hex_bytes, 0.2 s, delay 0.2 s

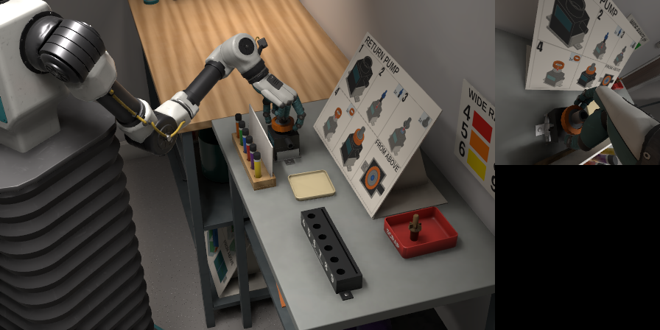R 33 1002 1607, 0 100 0, 91 1 -40, 62, tips 14 7 124, 24 84 125, 5 84 125, -10 42 57, -22 42 52. Base. Camera 1098, -3 58 82, 100 6 0

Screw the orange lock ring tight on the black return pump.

7FD8007FF7F48073315C18008008008008008008008008008018158377F6803818800800800
